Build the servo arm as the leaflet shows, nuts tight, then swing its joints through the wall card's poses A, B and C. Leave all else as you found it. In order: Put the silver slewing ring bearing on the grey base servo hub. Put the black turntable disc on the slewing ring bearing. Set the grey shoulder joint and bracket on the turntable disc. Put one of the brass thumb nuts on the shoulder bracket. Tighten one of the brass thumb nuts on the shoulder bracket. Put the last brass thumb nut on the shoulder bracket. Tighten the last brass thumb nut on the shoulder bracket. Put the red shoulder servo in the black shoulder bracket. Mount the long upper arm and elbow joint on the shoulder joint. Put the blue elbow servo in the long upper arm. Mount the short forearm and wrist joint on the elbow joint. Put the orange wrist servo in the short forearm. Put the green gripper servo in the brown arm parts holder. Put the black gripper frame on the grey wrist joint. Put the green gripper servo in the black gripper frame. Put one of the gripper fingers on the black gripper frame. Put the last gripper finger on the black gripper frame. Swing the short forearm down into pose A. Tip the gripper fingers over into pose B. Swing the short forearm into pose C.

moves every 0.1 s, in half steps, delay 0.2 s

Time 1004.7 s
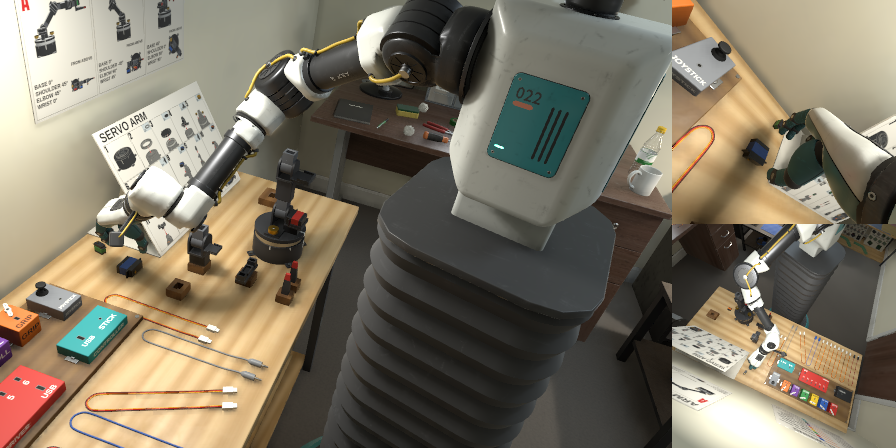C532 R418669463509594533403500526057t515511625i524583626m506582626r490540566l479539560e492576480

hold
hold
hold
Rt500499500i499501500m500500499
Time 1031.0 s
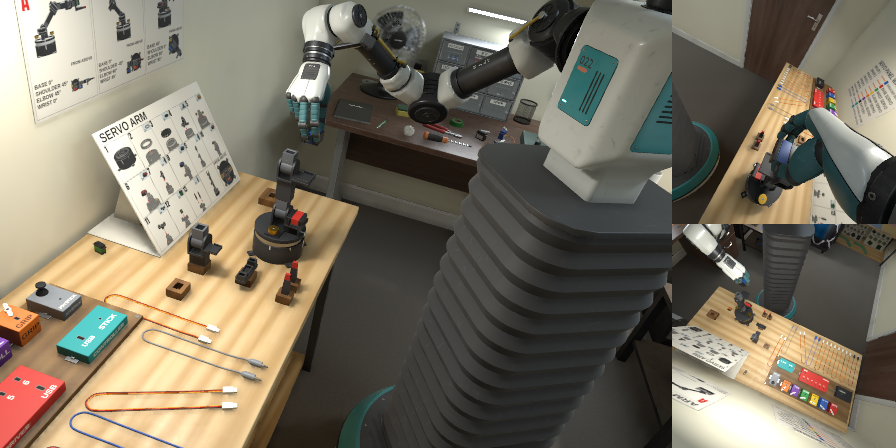C532 R507602495520598494468500405034t514523624i524571625m505572625r490543556l478541551e571589541

Rt504532489
hold
hold
hold
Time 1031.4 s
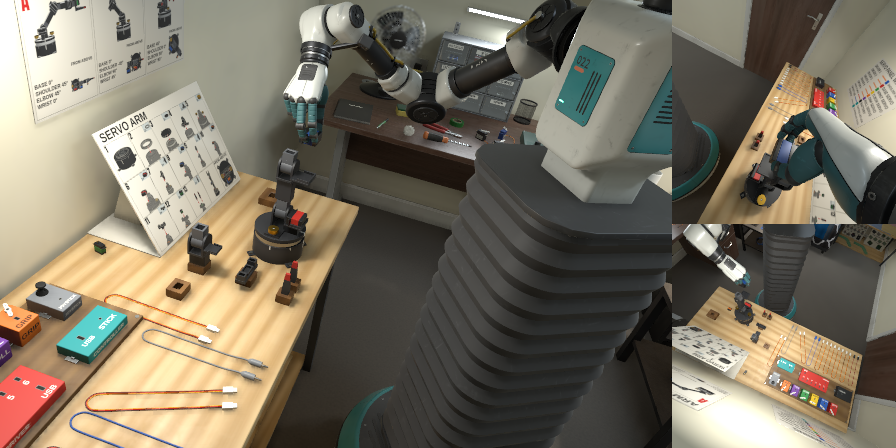C532 R506602495520598494469500405034t514523624i524571625m505572625r490543556l478541551e571589541

hold
R499516496
R499536496
R499560496500498500500
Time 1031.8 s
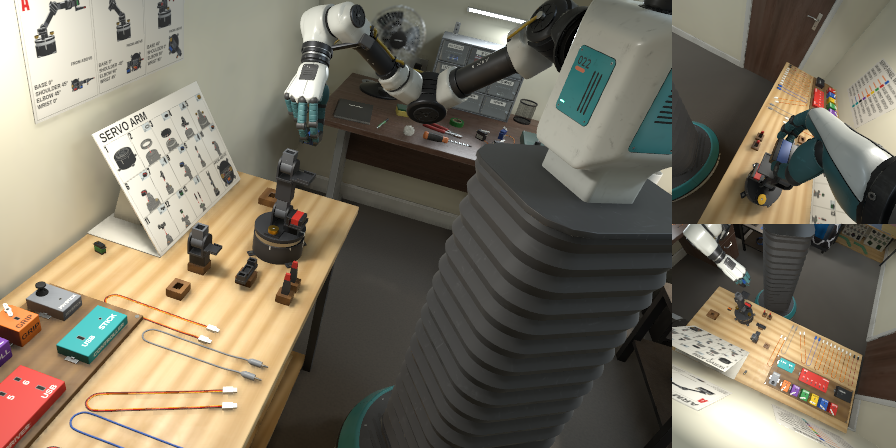C532 R506603495520598494469500405034t514523624i524571625m505572625r490543556l478541551e571589541

R497568495
R499564496
R501544496
R502522499
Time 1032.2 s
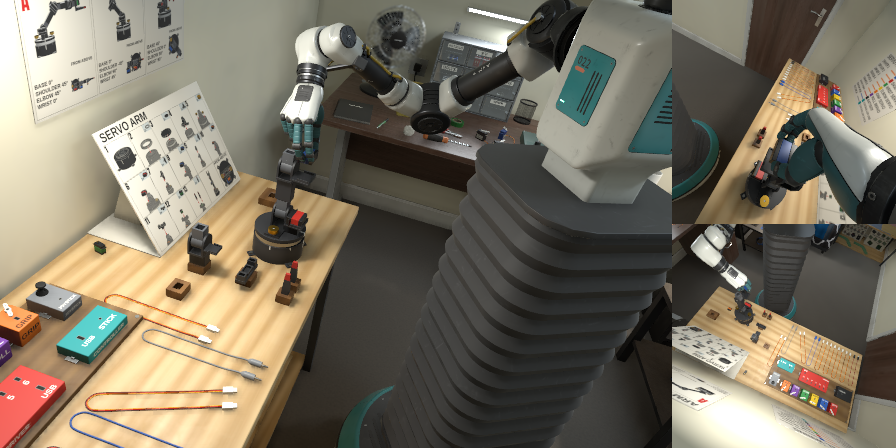C532 R506616494520598494469500405034t514523624i524571625m505572625r490543556l478541551e574595536

hold
hold
Rt505532489
hold
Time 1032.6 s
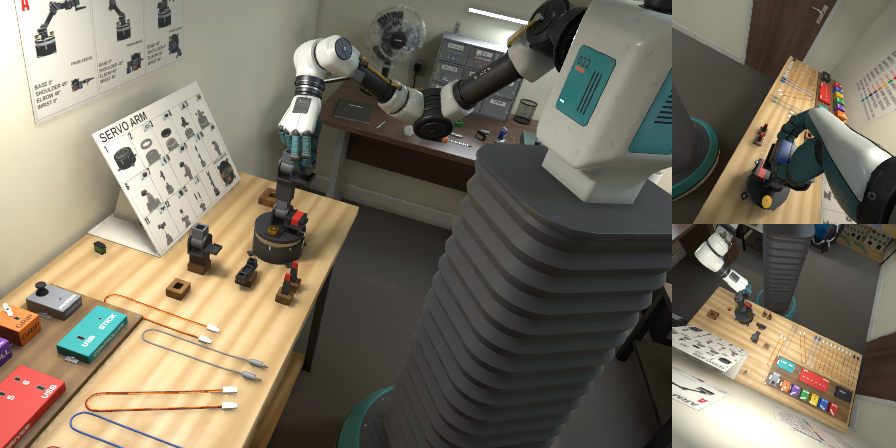C532 R506620494520598494469500405034t514523624i524571625m505572625r490543556l478541551e575596535

R500498500
R500502502498502500500
R499504504
R500506502
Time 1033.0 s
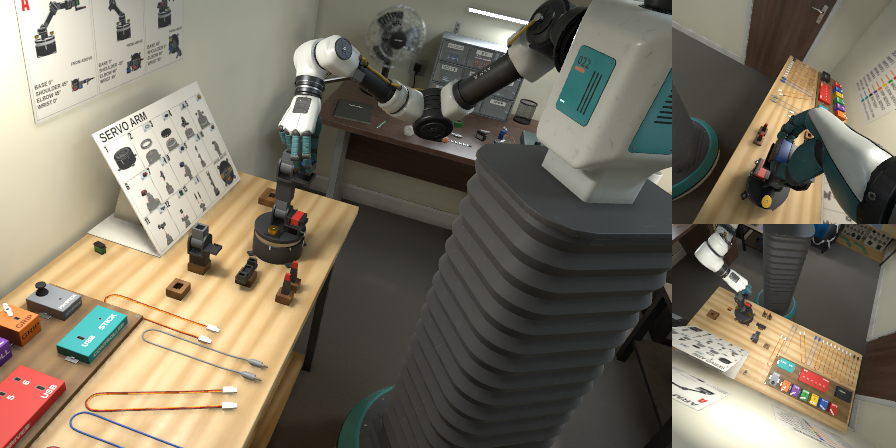C532 R505620495520598493469500405034t515523624i524572625m505572625r490543556l478541551e575596536

R500508500
R500508498
R503508497
R503506497
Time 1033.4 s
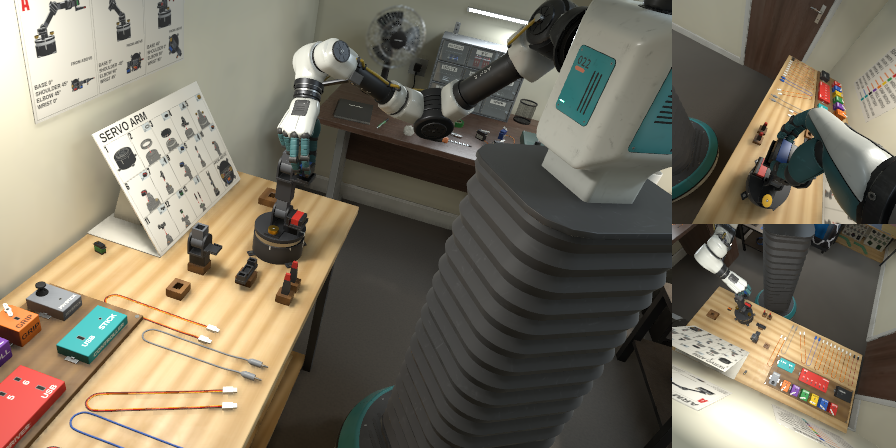C532 R505622495520598493469500405034t515523624i524572625m505572625r490543556l478541551e576596535

R502508499
R502508500
R502510500
R502512500
